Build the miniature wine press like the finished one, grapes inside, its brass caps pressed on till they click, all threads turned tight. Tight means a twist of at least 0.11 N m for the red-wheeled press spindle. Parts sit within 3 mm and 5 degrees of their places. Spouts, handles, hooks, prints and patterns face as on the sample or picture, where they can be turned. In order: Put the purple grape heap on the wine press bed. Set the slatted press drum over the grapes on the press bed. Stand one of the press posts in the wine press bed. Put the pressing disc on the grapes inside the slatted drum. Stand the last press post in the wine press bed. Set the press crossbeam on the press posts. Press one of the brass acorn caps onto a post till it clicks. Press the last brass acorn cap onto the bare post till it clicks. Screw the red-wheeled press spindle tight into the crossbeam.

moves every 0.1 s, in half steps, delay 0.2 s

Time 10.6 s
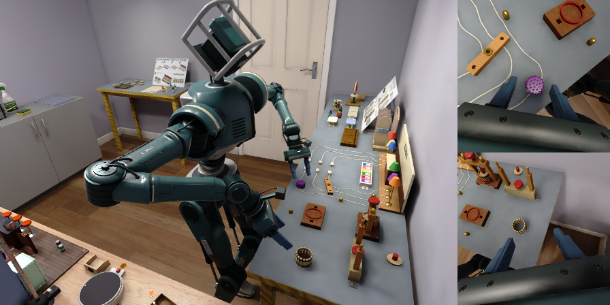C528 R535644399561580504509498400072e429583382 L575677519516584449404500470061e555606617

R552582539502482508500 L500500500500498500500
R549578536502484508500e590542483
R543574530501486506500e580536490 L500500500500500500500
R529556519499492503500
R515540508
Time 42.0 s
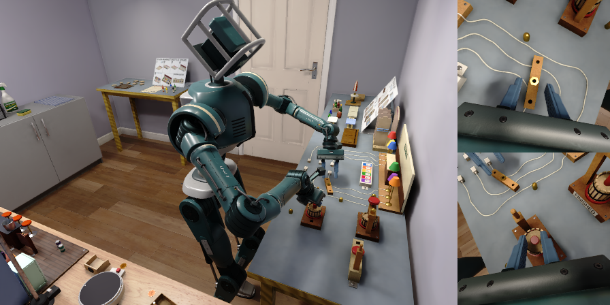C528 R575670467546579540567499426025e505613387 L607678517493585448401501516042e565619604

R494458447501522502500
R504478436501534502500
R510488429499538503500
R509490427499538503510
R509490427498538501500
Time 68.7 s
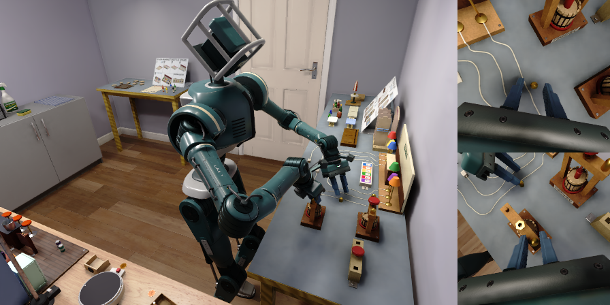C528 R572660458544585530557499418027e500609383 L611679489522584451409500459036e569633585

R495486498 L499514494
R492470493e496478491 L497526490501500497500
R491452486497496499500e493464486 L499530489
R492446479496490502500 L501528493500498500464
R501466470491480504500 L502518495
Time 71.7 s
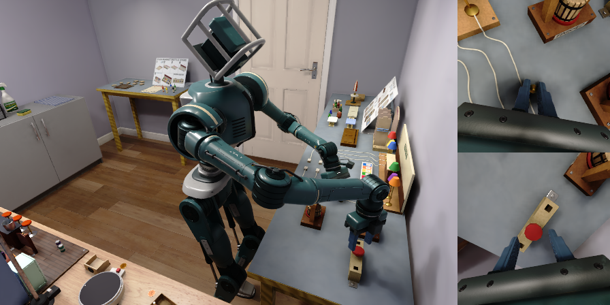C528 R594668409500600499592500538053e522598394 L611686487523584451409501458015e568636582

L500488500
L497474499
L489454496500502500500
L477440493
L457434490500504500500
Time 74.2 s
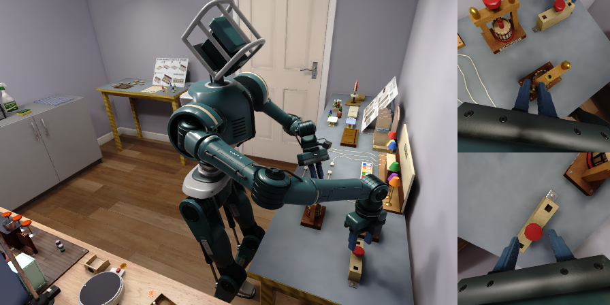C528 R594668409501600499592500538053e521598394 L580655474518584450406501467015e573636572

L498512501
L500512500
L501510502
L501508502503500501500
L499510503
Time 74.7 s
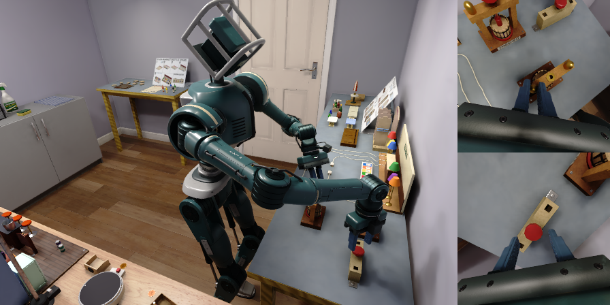C528 R594668409501600499592500538053e521598394 L580658474518584449406500467015e572637573

hold
hold
L501516502
L501522502505500502500
L500530504
L501536506506498504500
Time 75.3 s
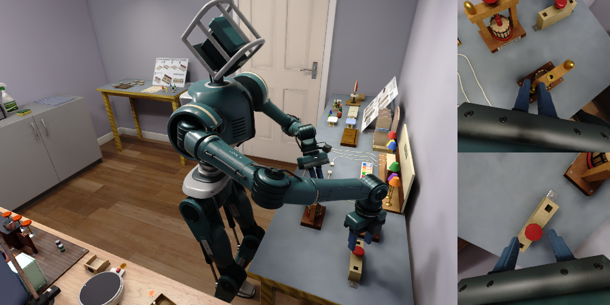C528 R594668409501600499592500538053e521598394 L580659474518584449406500467015e572637573

L500540509509498505500
L501544506
L501544506
hold
hold
L502536504508500503500
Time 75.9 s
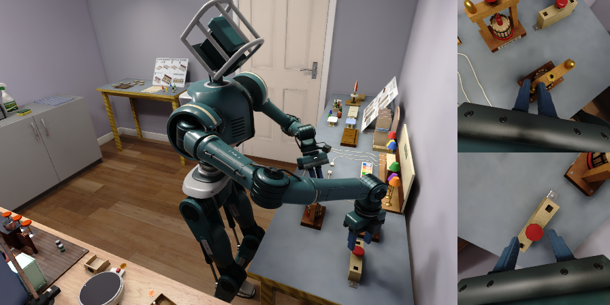C528 R593668409501600498592500538053e521598394 L580659474519584449406501466015e571637573

L501526502506500504500
L501518502504500503500
L500510500501500502500
L501506497
L501504497
L499502498500500500500
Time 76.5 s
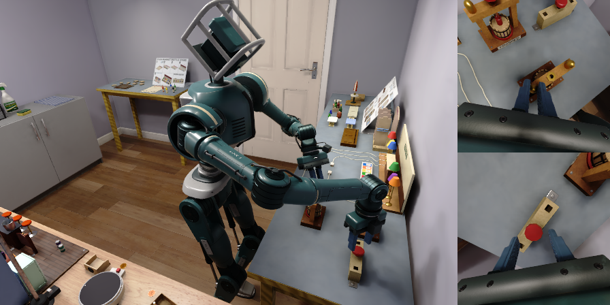C528 R594668409501600499592500538053e521598394 L580659474518584449406500466015e571637573

L500502500500500500515
hold
hold
hold
R500504500 L500498500
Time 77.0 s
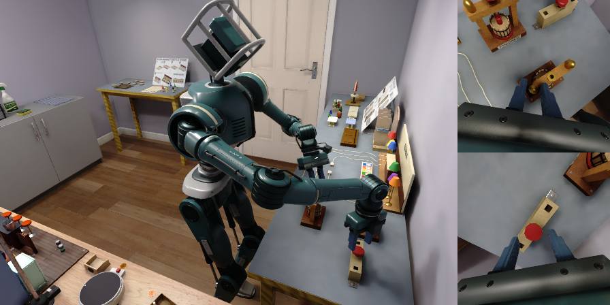C528 R594668409501600499592500538053e521598394 L581659474518585450406500466029e572637573

R500514500 L499486503
R500526500 L497470508
R499530498 L496454515496504500500
R499528498500502500460 L496446520491508500500
R500516500500500500460 L502466517485514501500e492490544
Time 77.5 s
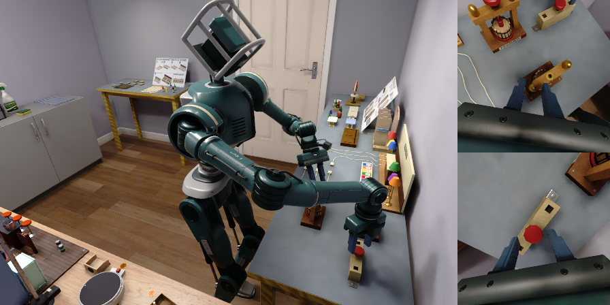C528 R594671409501600499592500538053e521599394 L580656475518584450406500467030e572636573

R501506502500500500460 L505496511477520502500
R500502500500500500462 L509512509472524502500
L510514511471526500507
L507514510471526500500
L507512510470524501500
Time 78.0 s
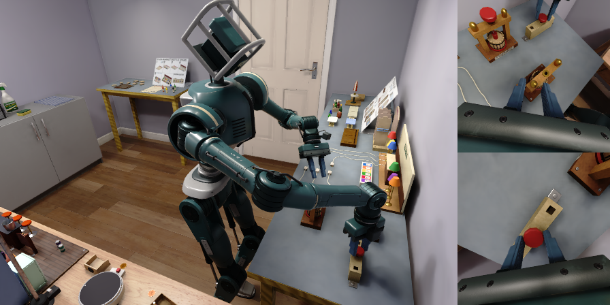C528 R594674409501600499593500538036e522601395 L581650479507573433402495483030e569633585

L507512510470524503500
L508512512472524502500
L508510512471526500500
L507510514471526500500
L506510513470526501500
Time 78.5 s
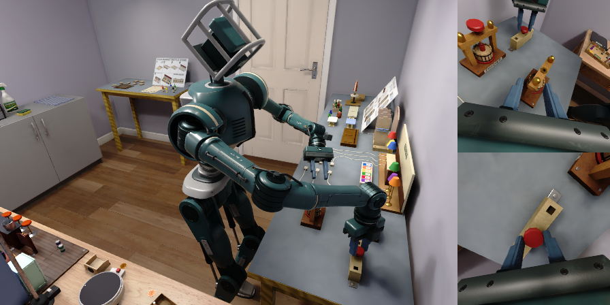C528 R594674409501600499593500538036e522601395 L583653482489554416401492507037e563629598

L506510513470524501500
L506508513470524501500
L504510513471526500500
L501514506473524500500
L496520497476520501500
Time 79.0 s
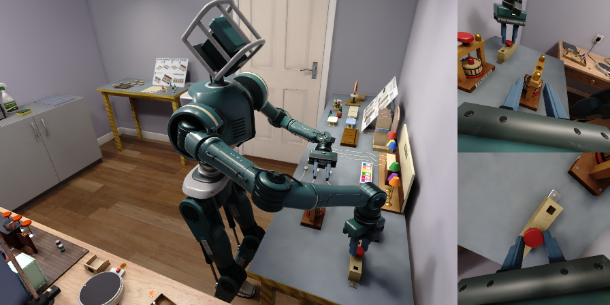C528 R594674409501600499593500538036e522601395 L585656485471532410404495529037e558635597

L494520487
L491520482496504500500
L493512486
hold
hold
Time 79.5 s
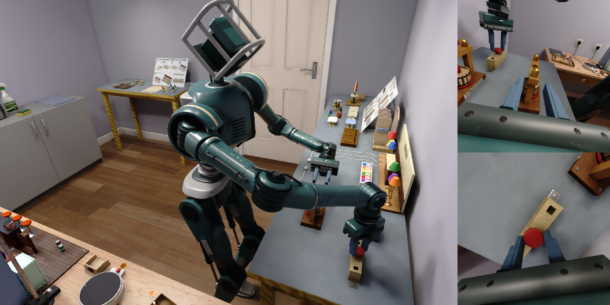C528 R594674409501600499593500538036e522601395 L584661484458517411409501542037e556642588

hold
R500488500 L496504491
R500476500 L491506482
R502464499 L488506475
R501460502 L487504473
R500458500 L487506473
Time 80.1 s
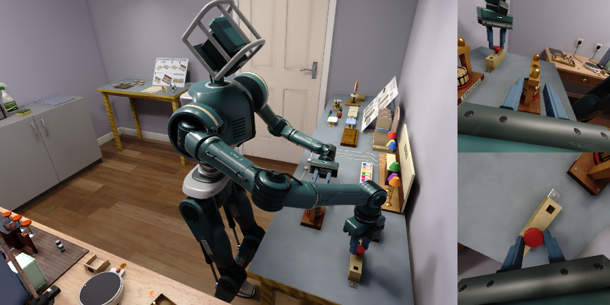C528 R594672409501600499593500538036e521600394 L583662482458518411409501542037e556643587

R500458500 L488506475
R499454503500496500500 L490504478
R496454511500490500500 L493504481500500500464
R492462524500478500500 L495502489
R489476537500470500500e498480496
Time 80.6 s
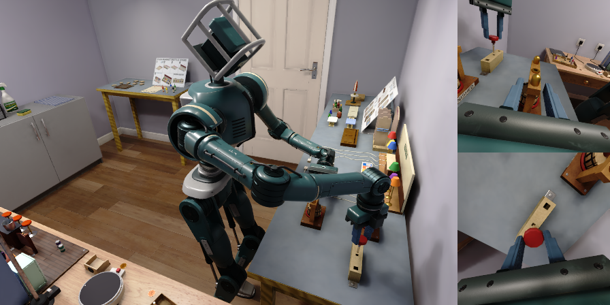C528 R594661409501600499592500539036e521594392 L580663475458518411409501542037e556645583

R489484541500464500500 L500500500
R489486541501464502500
R487488542501464502500
R487488542500464500500
R487488542500462500500
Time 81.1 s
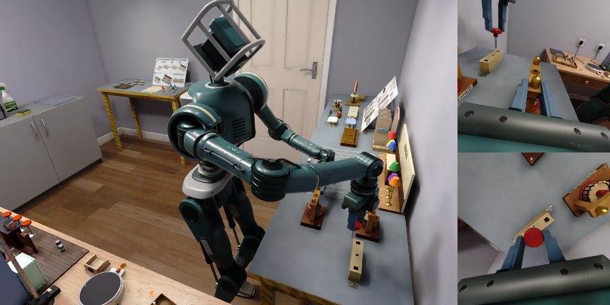C528 R591654418501600499579500562036e520590392 L579663473458518411409501542021e556646582

R487486542500464500500
R487486542500464500500
R487486542500464500500
R487488542501464502500
R489488541501464502500
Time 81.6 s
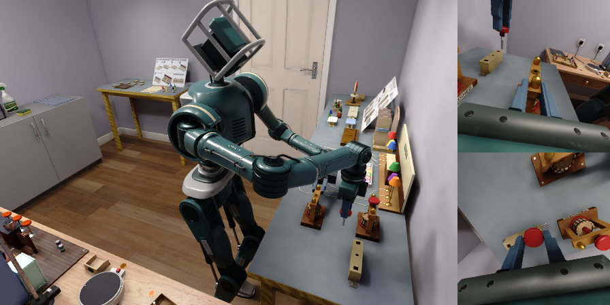C528 R587651429501600499554501584036e522588393 L579663473458518411409501542021e556646582

R489486541500462500500
R487486542500462500500
R486488540500464500500
R487488542500464500500
R487486542500464500500
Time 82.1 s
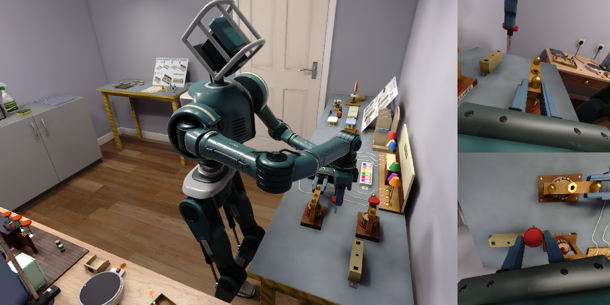C528 R584647440501600499522501598036e524587395 L579663473458518411409501542021e556646582

R487486542500464500500
R489486541500464500500
R487486542500464500500
R487488542500464500500
R486488540501464502500
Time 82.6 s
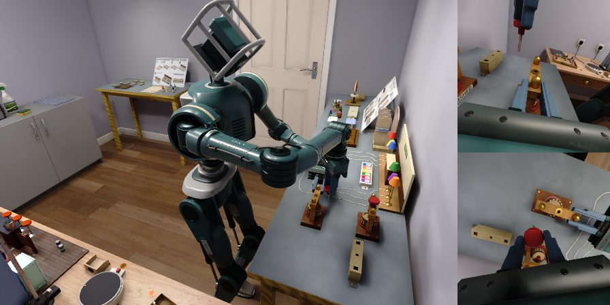C528 R580644451501600499488501599036e527585398 L579663473458518411409501542021e556646582

R488490539501466502500
R491494536500468500500
R493510523500480500500
R498524510500492500500
R499520503
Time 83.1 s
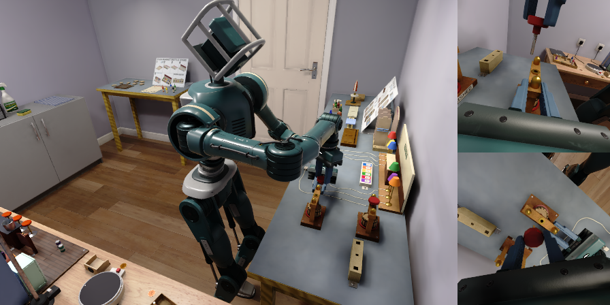C528 R577641462500600499457501590036e531584403 L579663473458518411409501542021e556646582

R500508500
hold
R499500498
R498500501
R494504512
R492508520
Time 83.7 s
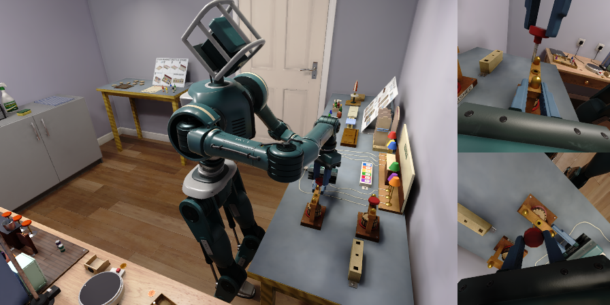C528 R577644463500600499454501589036e531586403 L579663473458518411409501542021e556646582

R492514515
R496518506
R499522503
R500522500
R500524500
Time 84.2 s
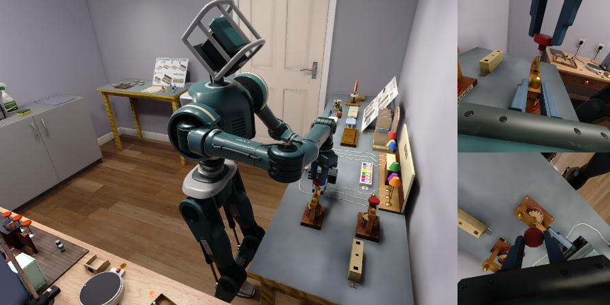C528 R575647466500600499454501589036e532587405 L579663473458518411409501542021e556646582

R502524499
R502522499
R500516500
R500508500
hold
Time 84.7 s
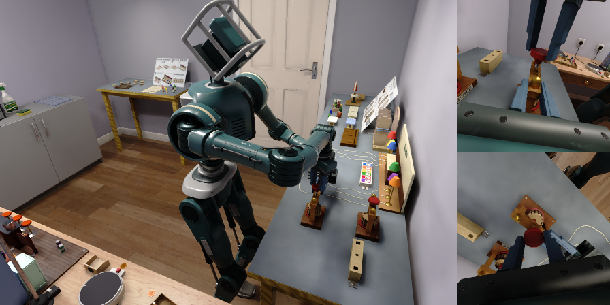C528 R575653466500600499454501589036e532590405 L579663473458518411409501542021e556646582

hold
hold
R500500500500528500500
R500500500499560498500
R500500500499586498500
R499500498500600500500
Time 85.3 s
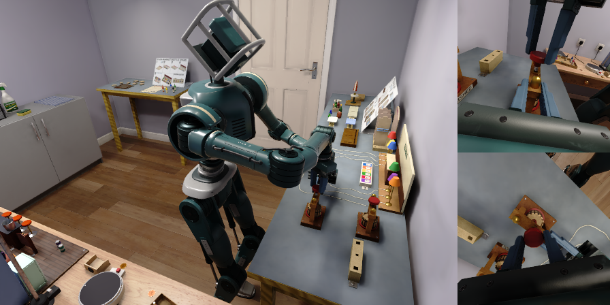C528 R575654466500600499461501592036e532591405 L579663473458518411409501542021e556646582

R499500498501608502500
R500500500500610500500
R500502500500610500500
R500502500500610500500
R499500498500610500500
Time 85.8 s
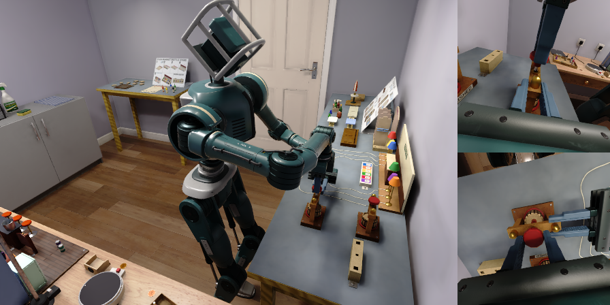C528 R575654466501600499548501588036e532593405 L579663473458518411409501542021e556646582

R500500500500610500500
R500500500500610500500
R500500500500610500500
R500500500499610498500
R500500500499610498500
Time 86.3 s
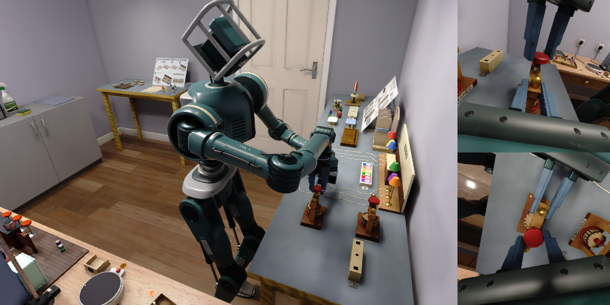C528 R575655466500600499600500507036e531595405 L579663473458518411409501542021e556646582

R500500500500610500500
R500500500500610500500
R500502500500610500500
R500502500500610500500
R500500500500612500500
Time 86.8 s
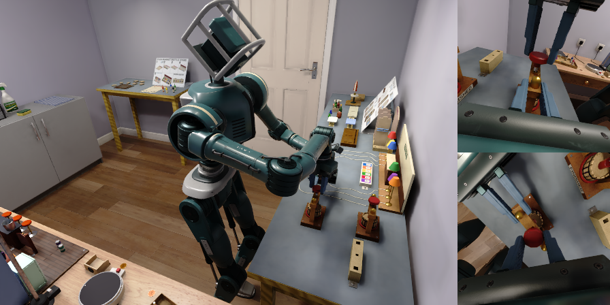C528 R575655466501600499559499419036e531598405 L579663473458518411409501542021e556646582

R500500500500610500500
R500500500500610500500
R502500499500610500500
R501500497498610501500
R501502497498610501500
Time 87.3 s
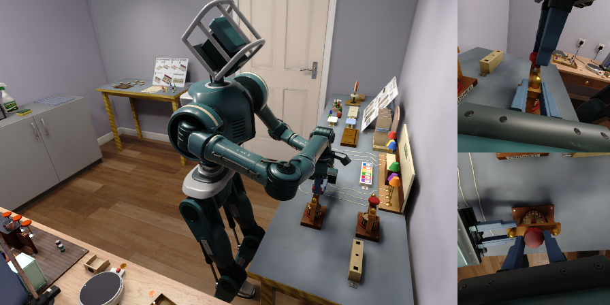C528 R575655466501600499463500407036e530601405 L579663473458518411409501542021e556646582

R501502497498610501500
R501502497498606501500
R501500497499594498500
R501500497499576498500
R501500497499544498500
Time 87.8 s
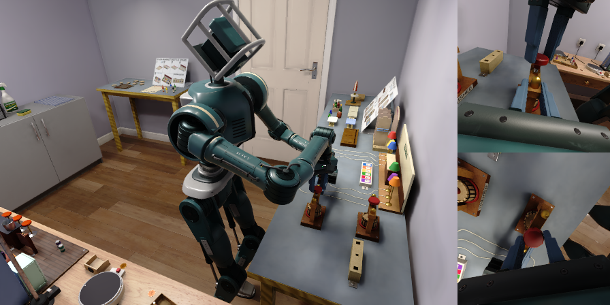C528 R575655466500600499402500481036e530605406 L579663473459518411409501542021e556646582

hold
hold
hold
R501498497500472500510
R501498497500442500508
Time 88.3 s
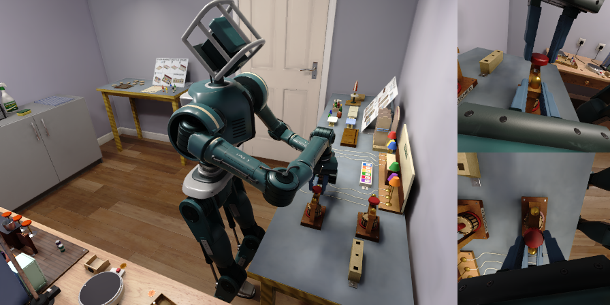C528 R575655466501600499401501517036e530607406 L579663473459518411409501542021e556646582

R502498499499416498500
R500498500499402498500
R498500501500394500500
R501500502500394500500
R500500500500392500500
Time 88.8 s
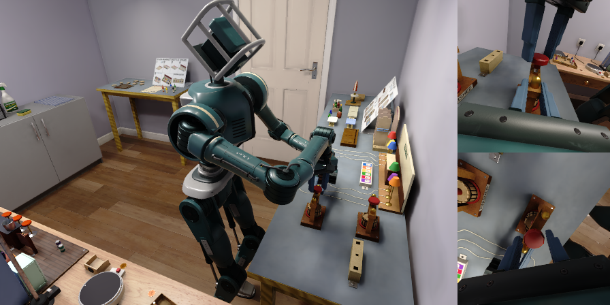C528 R575655466501600499407500463044e530604406 L579663473458517411409501542021e556646582

R500500500500394500500
R500500500500394500500
R500500500500394500500
R500498500500394500500
R500500500500394500500
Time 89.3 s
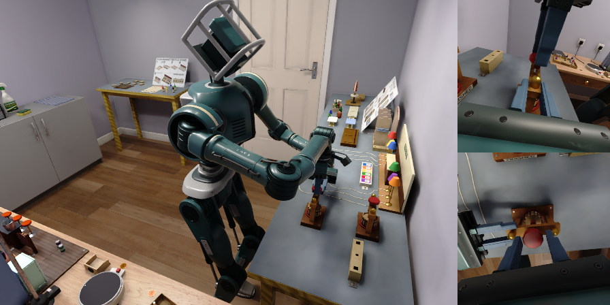C528 R575655466501600499479499402044e531600405 L579663473458517411409501542021e556646582

R500500500500394500500
R500500500500394500500
R500500500500394500500
R500500500500394500500
R501500502501396502500
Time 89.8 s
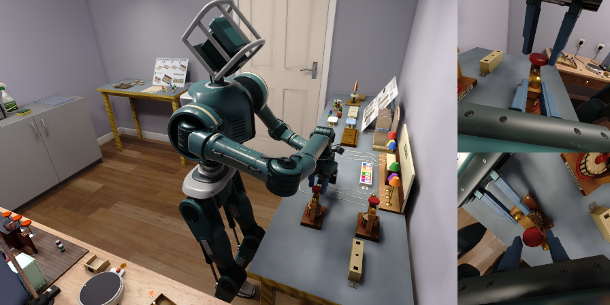C528 R575655466501600498569498427044e531597405 L579663473458517411409501542021e556646582

R500500500501394502500
R500500500500394500500
R500500500500394500500
R500500500500394500500
R500500500500394500500
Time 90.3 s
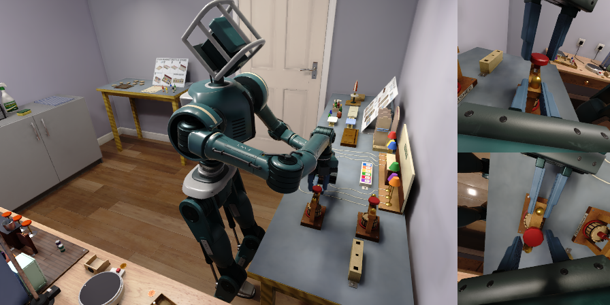C528 R575655466501600499599500516044e532595405 L579663473458517411409501542021e556646582

R500500500500394500500
R500500500500394500500
R500500500500394500500
R500500500500396500500
R500500500500408500500
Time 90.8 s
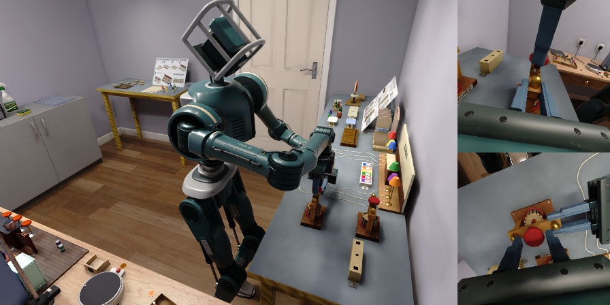C528 R575655466501600499542501591044e532593405 L579663473458517411409501542021e556646582

R500500500500428500500e504486503
R500500500500458500500
hold
R500500500500498500500
R500500500500500500490
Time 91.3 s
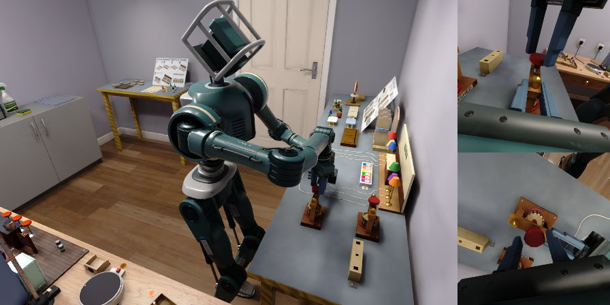C528 R575655466501600499472502596044e532590405 L579663473458517411409501542021e556646582

hold
hold
hold
R500500500500506500500
R500500500500528500500
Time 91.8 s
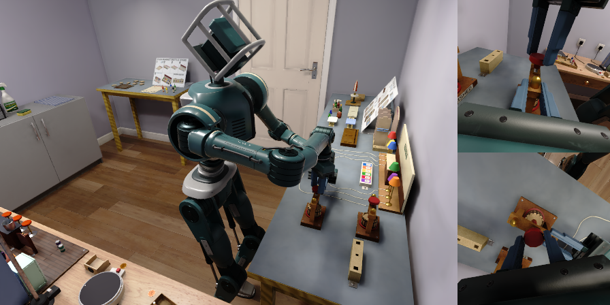C528 R575655466501600499471501596036e532590405 L579663473458517411409501542021e556646582

R500500500500556500500
R500500500500582500500
R500500500500598500500
R500500500500606500500
R502500499500606500500
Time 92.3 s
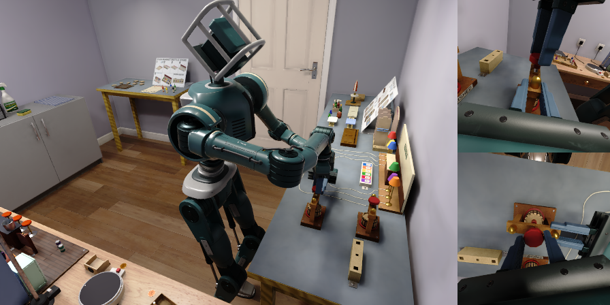C528 R575655466501600499517501598036e532591405 L579663473458518411409501542021e556646582

R502500499500606500500
R500500500500608500500
R500500500502608499500
R500500500502606499500
R502500499500606500500
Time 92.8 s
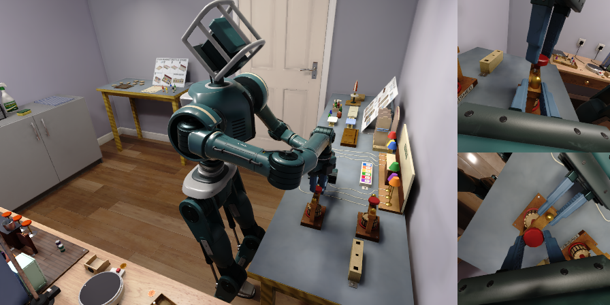C528 R575655466500600498591500541036e532593405 L579663473458518411409501542021e556646582

R502500499499608498500
R499500498499606498500
R499500498499606498500
R501500497500608500500
R502500499500608500500e496520500
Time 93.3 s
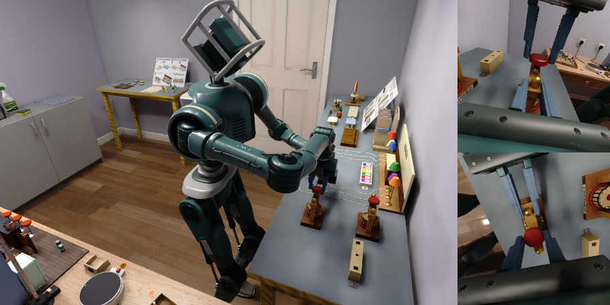C528 R575655466501600499585499447036e532595405 L579663473459518411409501542021e556646582

R502500499497608499500
R499500498497608499500
R499500498499606498500
R501502497500606500500
R501500497498606501500
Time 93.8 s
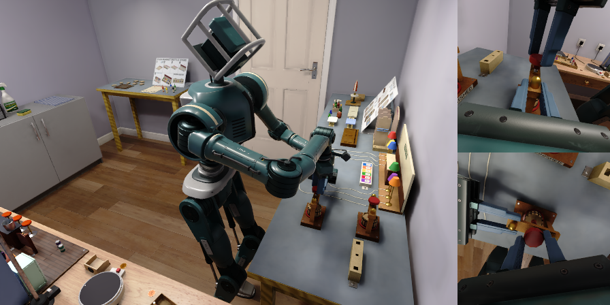C528 R575655466501600499502499400036e531599405 L579663473459517411409501542021e556646582

R500502500498608501500
R500502500498608501500
R499500498498606501500
R501500497500606500500
R501502497500604500500
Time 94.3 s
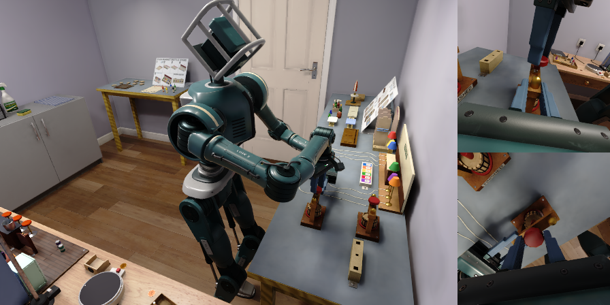C528 R575655466501600499418500442036e530602406 L579663473459517411409501542021e556646582

R499502498498592501500
R499502498498574501500
R499502498498544501500
hold
hold
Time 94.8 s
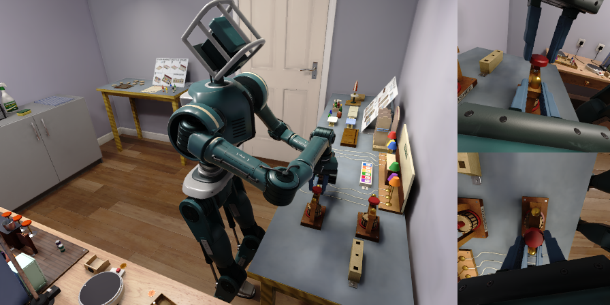C528 R575655466501600499402501519036e530606406 L579663473459517411409501542021e556646582

hold
R501500497500470500507
R501500497500440500500
R499500498500416500500
R500502500500400500500
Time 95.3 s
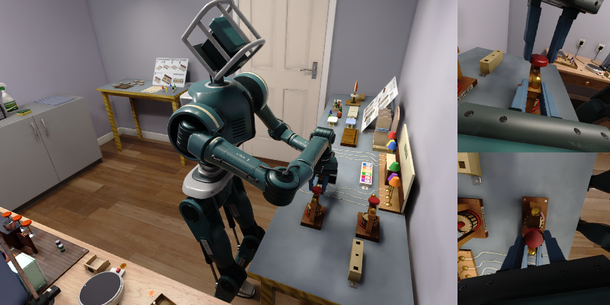C528 R575655466501600499400501508036e530606406 L579663473459517411409501542021e556646582

R500502500500394500500
R501502497499392498500
R500500500499392498500
R499498503500392500500
R499498503500394500500
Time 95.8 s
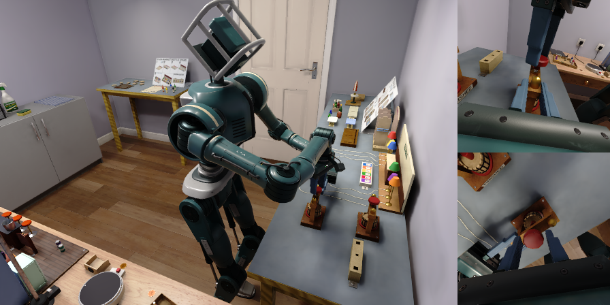C528 R575656466501600499432500427043e530603405 L579663473458517411409501542021e556646582

R500500500500396500500
R500500500500394500500
R500500500500394500500
R500500500500394500500
R500500500500394500500
